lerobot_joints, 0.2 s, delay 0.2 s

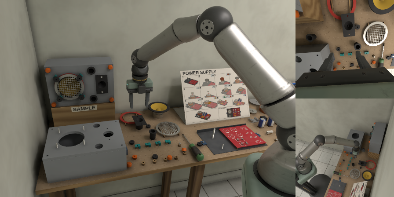R joints 20 44 -7 81 6 55 28, 594 -250 186, 0 0 -100, -83 -56 0, 62. Torso joints 566. Base. Camera 295 597 670, 26 -85 -45, -95 -31 4
{"j1.pos": 19.6, "j2.pos": 44.1, "j3.pos": -7.3, "j4.pos": 81.1, "j5.pos": 6.1, "j6.pos": 55.0, "j7.pos": 27.7, "grip.pos": 56, "t1.pos": 565.9, "forward.pos": 0.0, "left.pos": 0.0, "turn_left.pos": 0.0}

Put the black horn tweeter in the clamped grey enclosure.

{"j1.pos": 24.4, "j2.pos": 54.5, "j3.pos": -6.8, "j4.pos": 70.4, "j5.pos": 6.6, "j6.pos": 55.4, "j7.pos": 23.2, "grip.pos": 58, "t1.pos": 565.8, "forward.pos": -0.1, "left.pos": 0.0, "turn_left.pos": 0.0}
